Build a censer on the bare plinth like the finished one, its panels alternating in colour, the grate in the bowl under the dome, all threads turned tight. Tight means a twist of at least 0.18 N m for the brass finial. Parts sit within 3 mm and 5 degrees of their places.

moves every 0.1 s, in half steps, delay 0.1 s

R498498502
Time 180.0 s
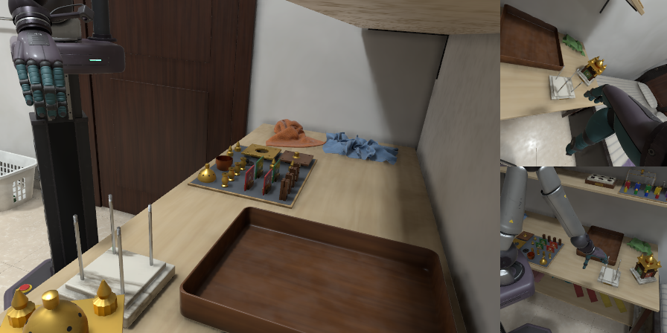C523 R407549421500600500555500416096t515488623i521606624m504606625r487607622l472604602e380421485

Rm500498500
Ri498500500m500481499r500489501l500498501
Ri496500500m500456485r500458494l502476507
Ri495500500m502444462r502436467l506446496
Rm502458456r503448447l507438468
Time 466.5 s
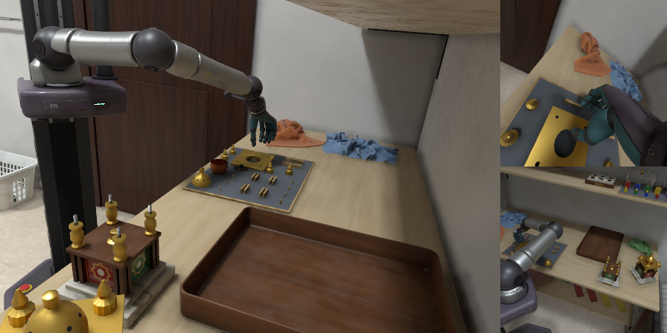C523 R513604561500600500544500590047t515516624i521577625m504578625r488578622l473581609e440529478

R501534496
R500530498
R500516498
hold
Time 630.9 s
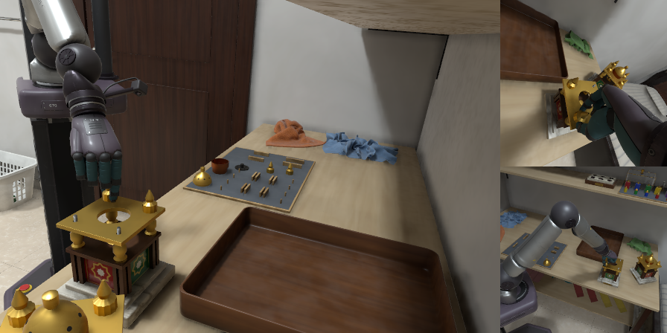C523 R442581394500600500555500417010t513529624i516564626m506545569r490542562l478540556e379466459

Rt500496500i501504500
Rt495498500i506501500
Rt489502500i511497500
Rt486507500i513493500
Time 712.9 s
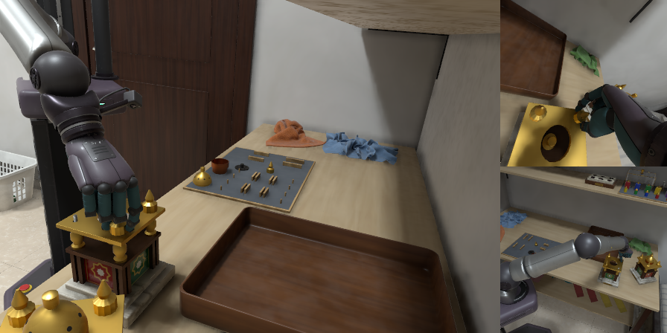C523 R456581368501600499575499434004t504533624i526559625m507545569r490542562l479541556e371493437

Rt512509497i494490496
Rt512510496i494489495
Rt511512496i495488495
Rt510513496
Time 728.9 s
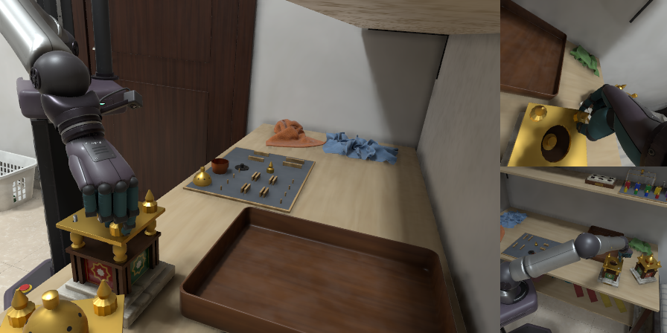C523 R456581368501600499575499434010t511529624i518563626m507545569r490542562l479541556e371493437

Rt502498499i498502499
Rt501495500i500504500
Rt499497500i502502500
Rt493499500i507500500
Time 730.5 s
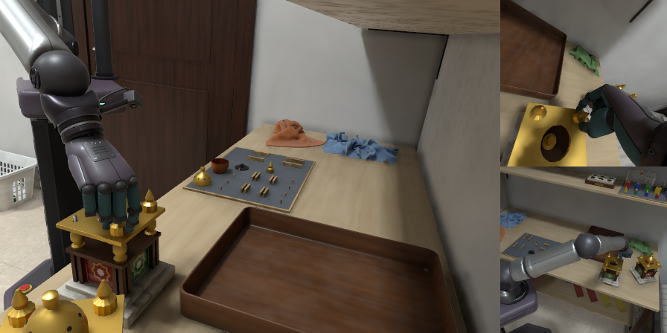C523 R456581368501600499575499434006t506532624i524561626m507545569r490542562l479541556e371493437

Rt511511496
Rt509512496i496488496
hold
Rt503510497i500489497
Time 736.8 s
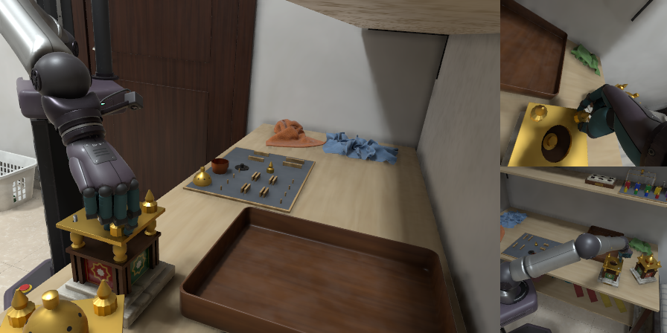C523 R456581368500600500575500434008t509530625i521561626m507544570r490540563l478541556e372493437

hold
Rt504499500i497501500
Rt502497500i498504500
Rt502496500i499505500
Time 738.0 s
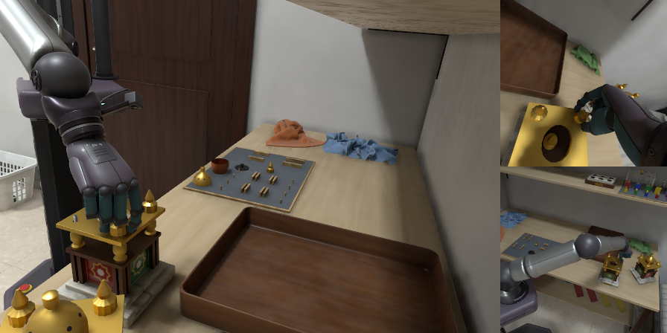C523 R456581368500600501575500434001t501535624i529558625m507544570r490540563l478541556e372493437

Rt511507499i495491497
Ri495492497
Rt511507499i494492497
Rt511508498i494491496
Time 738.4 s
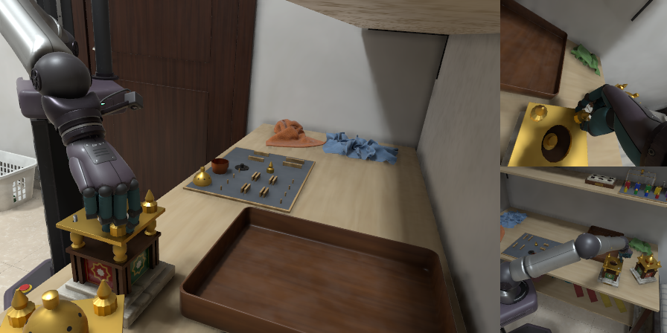C523 R456581368500600500575500434003t504533625i526558626m507544570r490540563l478541556e372493437

Rt512509497i494491496
Rt512510497i495490496
Rt512511497i495489496
hold
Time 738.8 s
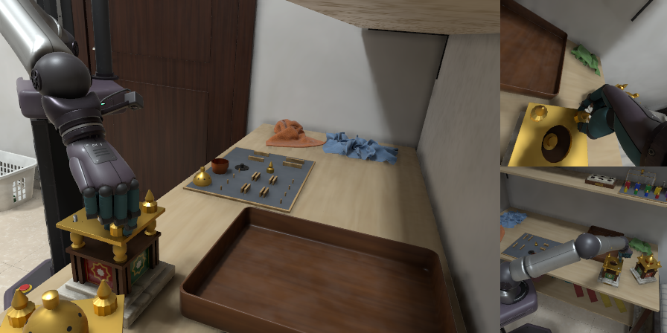C523 R456581368500600500575500434009t510530625i519562626m507544570r490540563l478541556e372493437

Rt509513496i498488496
Rt503498500i498502500
Rt502496499i499505500
Rt499496500i501504500
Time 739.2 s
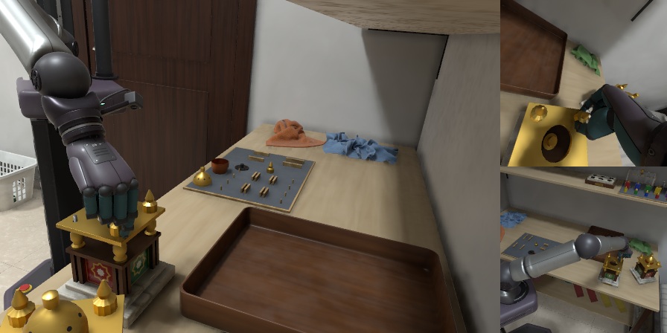C523 R456581368500600500575500434012t515527625i515565626m507544570r490540563l478541556e372493437

Rt494498500i506502500
Rt488502500i511498500
Rt486506500i513494500
Rt490508500i510493500
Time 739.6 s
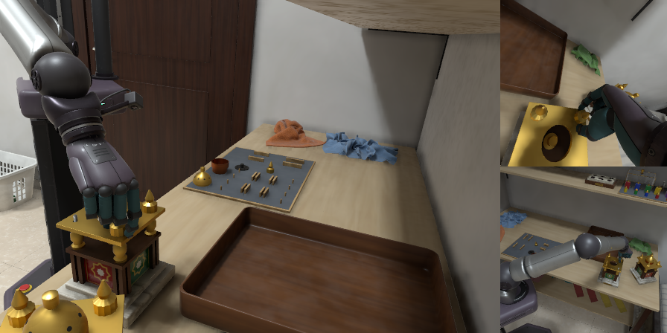C523 R456581368500600501575500434014t506526625i524566626m507544570r490540563l478541556e372493437

Rt498509500i503492499
Rt506512499i496489498
Rt510513498i493487496
Rt511508499i493489496
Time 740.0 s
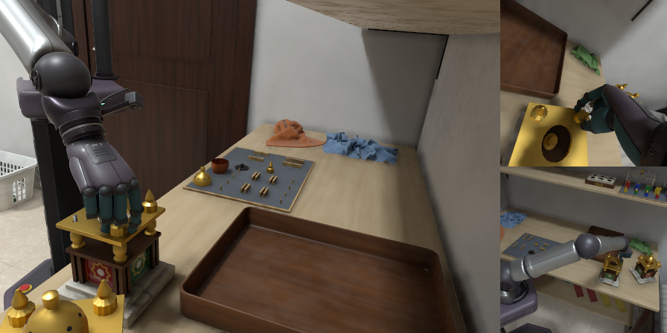C523 R456581368500600501575500434002t502535625i529559627m507544570r490540563l478541556e372493437

Rt511507499
Rt511507499i494489496
Rt511508498i493488496
Rt512508497i493488495
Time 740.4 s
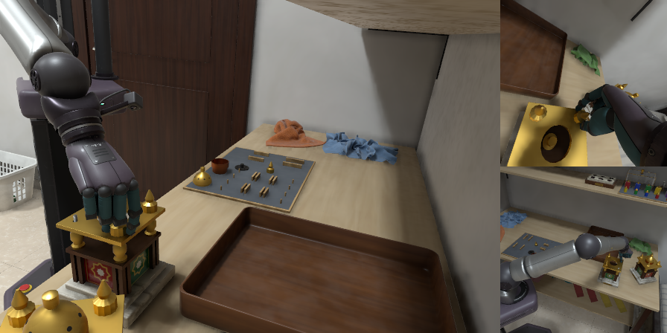C523 R456581367500600500575500434004t504533625i526561627m507544570r490540563l478541556e372493437

Rt512509497i493488495
Rt513510497i494487495
Rt513511497
Ri497485495
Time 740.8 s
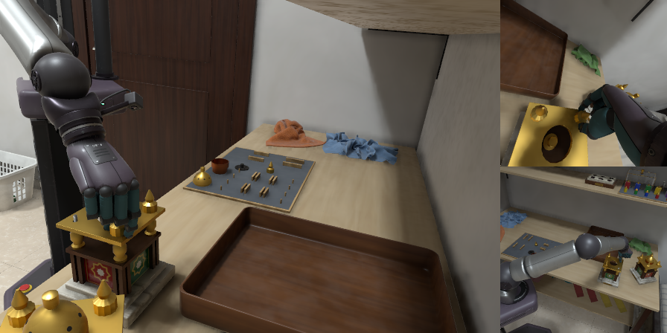C523 R456582368500600501575500434010t508530624i518565627m507544570r490540563l478541556e372493437

Rt507499500i497498499
Rt505496500i498501499
Rt501495500i499504500
Rt496497500i503503500
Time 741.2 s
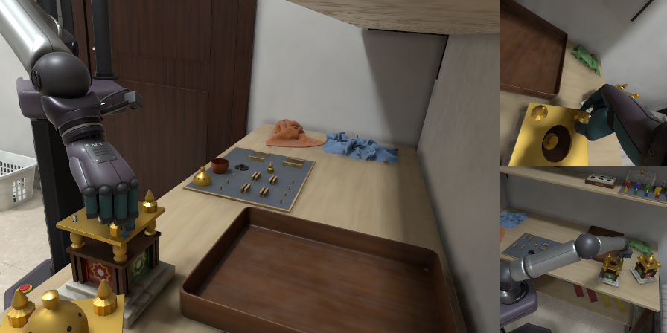C523 R456581368500600501575500434013t515527625i516565626m507544570r490540563l478541556e372493437

Rt490501500i509500500
Rt486505500i513495500
Rt487507500i512493500
Rt494508499i506492499
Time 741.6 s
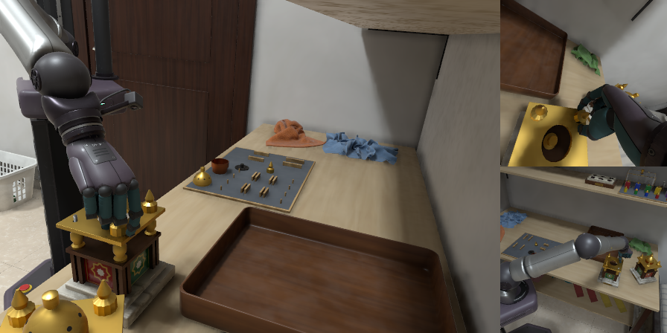C523 R456581368500600501575500434012t503527625i526564626m507544570r490540563l478541556e372493437

Rt503511499i498490498
Rt510513499i494487497
Rt512508500i494490497
Ri495491497
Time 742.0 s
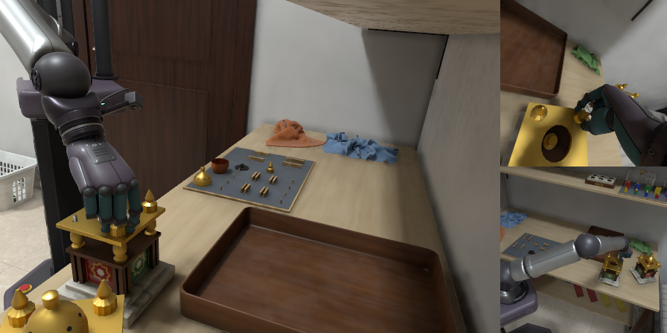C523 R456581368500600500575500434001t502535625i528557626m507544570r490540563l478541556e372493437

Rt511507499i495491497
Rt511507498i494491496
Rt512508498i494491496
Rt512509497i493491495
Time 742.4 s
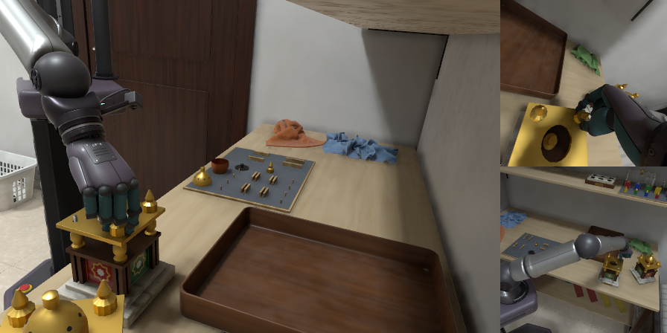C523 R456581368500600500575500434004t504533625i525559626m507544570r490540563l478541556e372493437

Rt512510497i494490496
Rt512511496i495489496
Rt511513496i497488496
Rt505500500i497500500
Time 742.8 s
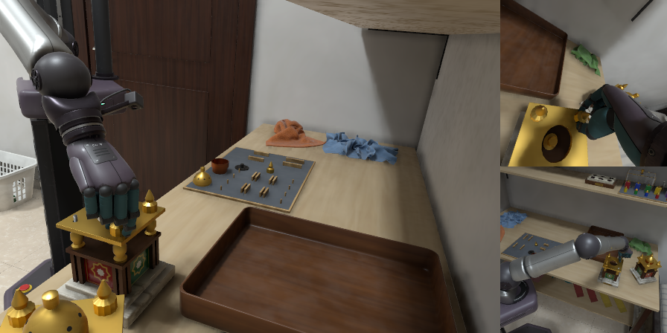C523 R456581368500600500575500434010t512529625i517563626m507544570r490540563l478541556e372493437

Rt503498500i499502500
Rt501496500i499504500
Rt499497500i502503500
Rt493499500i507501500
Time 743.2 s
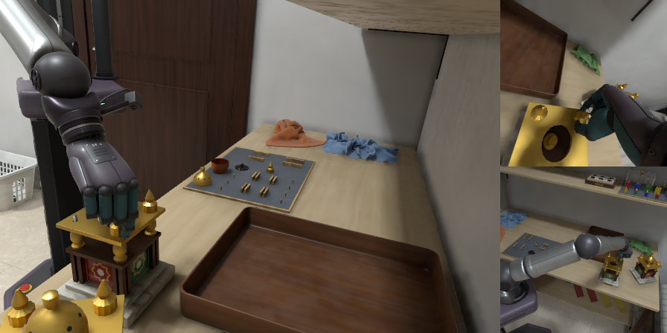C523 R456581368500600501575500434014t515526625i516566626m507544570r490540563l478541556e372493437

Rt488503500i512497500
Rt486507500i513494500
Rt491508499i508493499
Rt499509499i501491498
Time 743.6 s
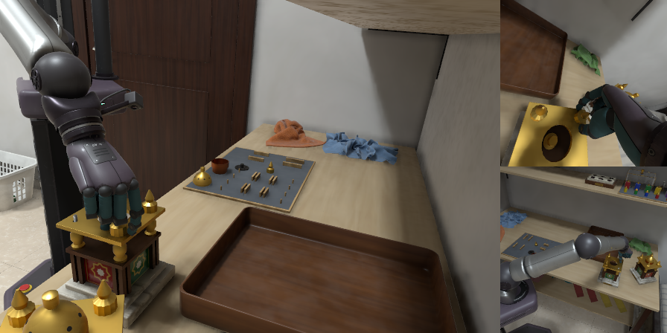C523 R456581368500600501575500434008t500530625i530561626m507544570r490540563l478541556e372493437

Rt507512499i495488497
Rt510512499i493487497
Rt511508500i494491498
Rt511507499
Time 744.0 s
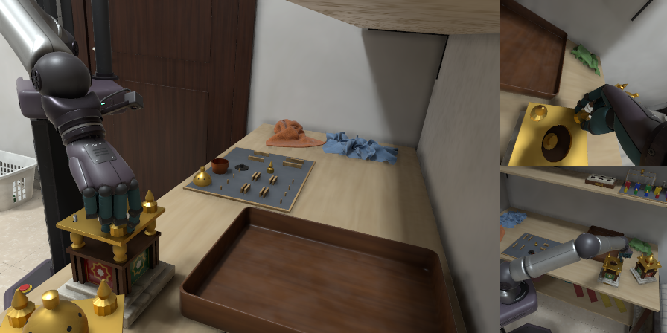C523 R456581368500600500575500433001t502535625i528557626m507544570r490540563l478541556e372493437

Ri494491496
Rt511508498i494491496
Rt512509497i494491495
Rt513510497i495490496
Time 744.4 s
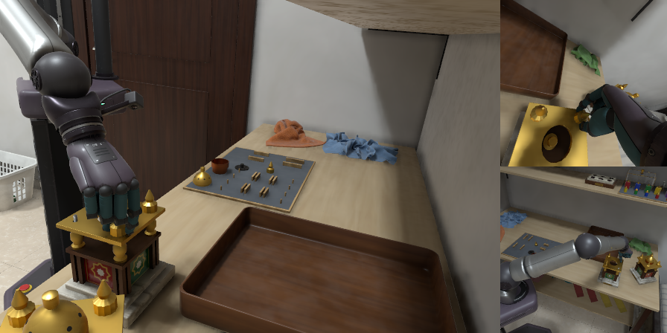C523 R456581368500600501575500434005t505532625i524560626m507544570r490540563l478541556e372493437

Ri495489496
Rt511513496i496488496
hold
Rt504499499i498501499
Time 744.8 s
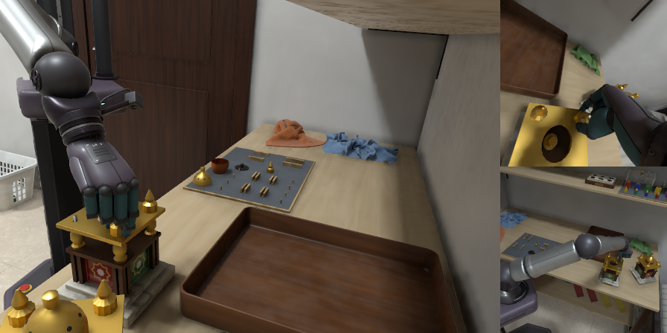C523 R456581368500600500575500434010t512529625i517563626m507544570r490540563l478541556e372493437

Rt502496500i499504500
Ri500504500
Rt495498500i504502500
Rt489501500i510499500
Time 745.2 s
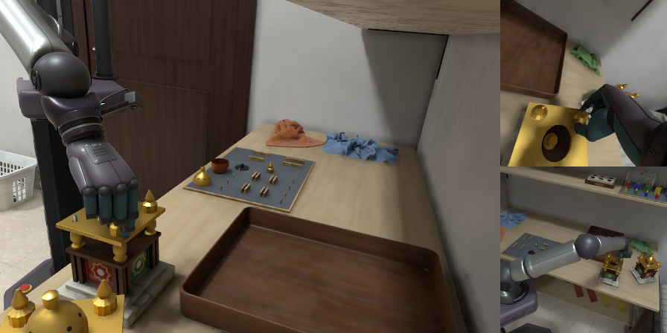C523 R456581368500600501575500434015t515525625i516566626m507544570r490540563l478541556e372493437

Rt486505500i514495500
Rt488507500i512493500
Rt496509499i504492499
Rt504511499i496489498
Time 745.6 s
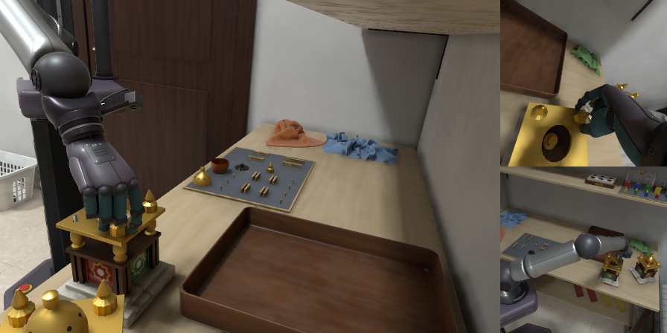C523 R456581368500600501575500434006t499531625i531560626m507544570r490540563l478541556e372493437

Rt510513498i493487496
Rt511508499i494490497
Rt511507499
Rt511507499i494491497
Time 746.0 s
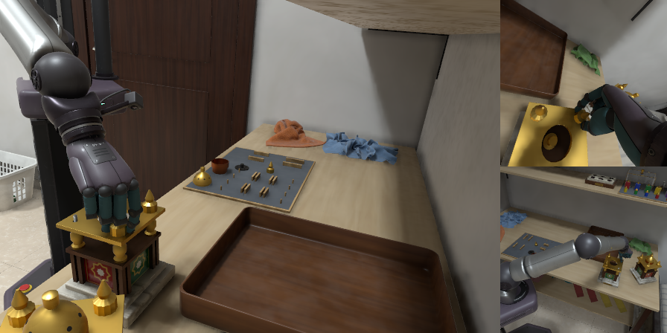C523 R456581368500600500575500433001t503535624i528557626m507544570r490540563l478541556e372493437

Rt511508498i494491496
Rt512509498i494491496
Rt512510497i494490496
Rt512511497i494490496
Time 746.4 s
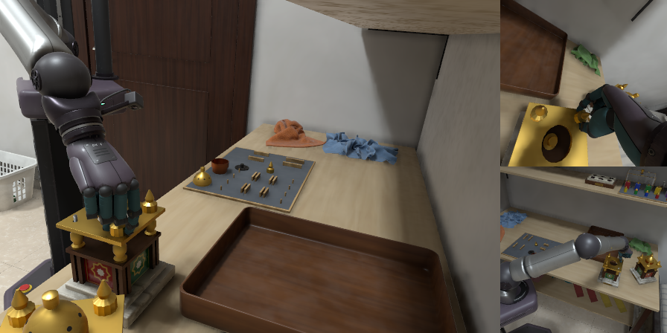C523 R456581368500600501575500434007t506531625i523561626m507544570r490540563l478541556e372493437

Rt512512497
Rt511513496i497488496
Rt505500500i497500500
Rt503497500i498503500
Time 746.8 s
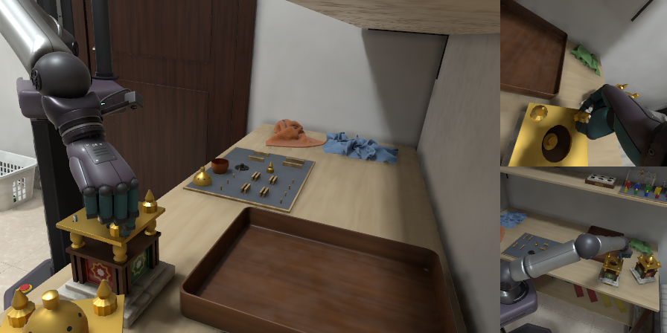C523 R456581368500600500575500434010t514529625i516563626m507544570r490540563l478541556e372493437

Rt501496500i499504500
Rt498497499i503503499
Rt492500499i508500499
Rt487504500i513496500
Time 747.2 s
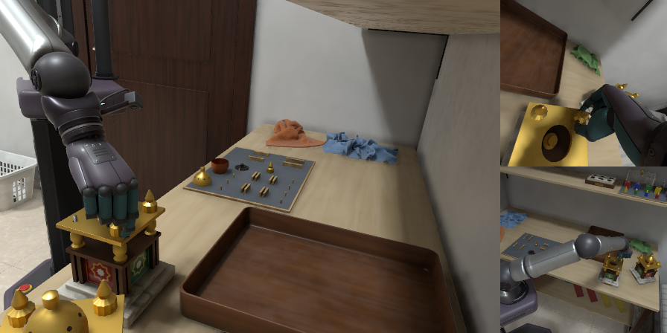C523 R456582368500600501575500434015t512525624i519566626m507544570r490540563l478541556e372493437

Rt486507500i512494500
Rt492508500i507493500
Rt501510500i499491499
Rt508512499i494488497
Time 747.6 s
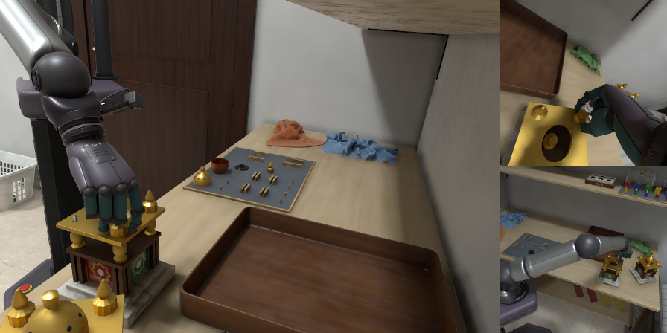C523 R456581368500600501575500434005t499532625i530560626m507544570r490540563l478541556e372493437

Rt510512498i493486496
Rt511507499i495491497
Rt511507499i495491497
Rt511507498i494491496
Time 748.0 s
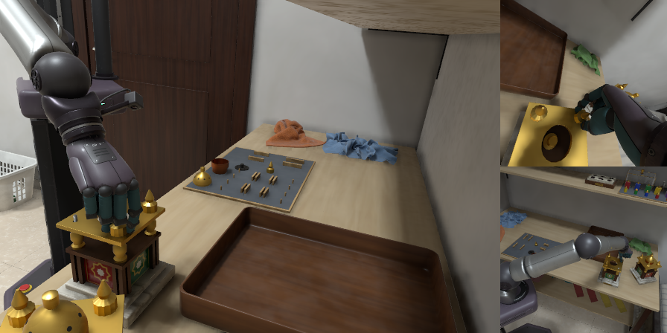C523 R456581368500600500575500434002t502534624i527558626m507544570r490540563l478541556e372493437

Rt512508498i494491496
Rt513509498i494491496
Rt513510497i495490496
Ri495489496
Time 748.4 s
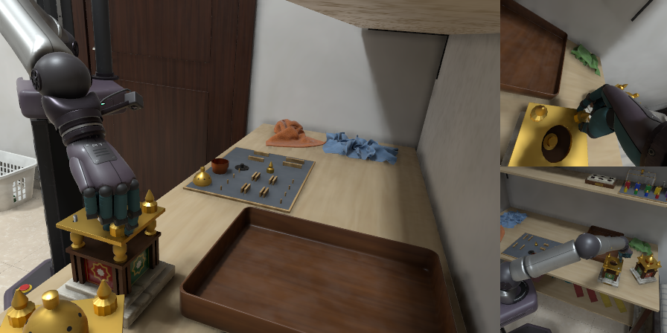C523 R456581368500600500575500434008t508530625i521561626m507544570r490540563l478541556e372493437

Rt511513496i496488496
hold
Rt504499500i498502500
Rt501496500i499505500
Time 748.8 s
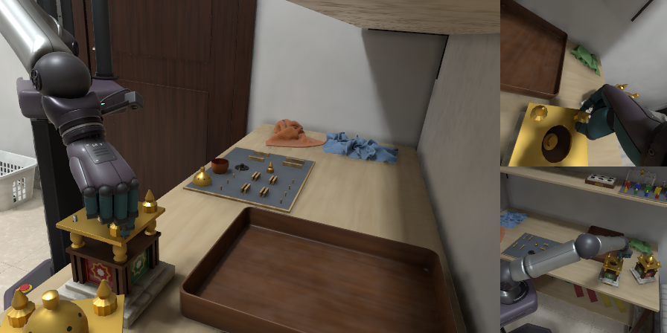C523 R456581368500600500575500434010t514529625i516563626m507544570r490540563l478541556e372493437

Ri501504500
Rt494498500i506502500
Rt488502500i511498500
Rt485506500i513494500
